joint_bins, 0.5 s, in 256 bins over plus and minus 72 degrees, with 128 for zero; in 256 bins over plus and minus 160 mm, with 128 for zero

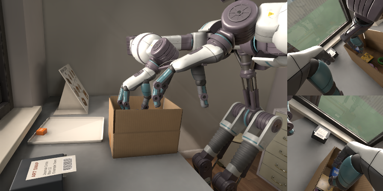R joints 107 20 -94 112 47 -92 97, 641 115 953, -5 -1 -100, 100 -6 -4, 28, tips 22 30 153, 30 77 155, 6 79 154. L joints 96 82 -72 137 63 -63 45, 555 292 1044, 1 -1 -100, -97 26 -1, 119, tips 21 14 152, 30 -130 154, 6 -130 155. Torso joints 467. Base. Camera 827 718 1177, -33 -91 -25, -95 32 7

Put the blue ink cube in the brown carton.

118 127 119 122 114 137 131 27 128 128 128 128 128 128 128 128 128 128 128 128 128 128 128 128 255 128 128 128 128 128 128 128 128 128 128 128 128 128
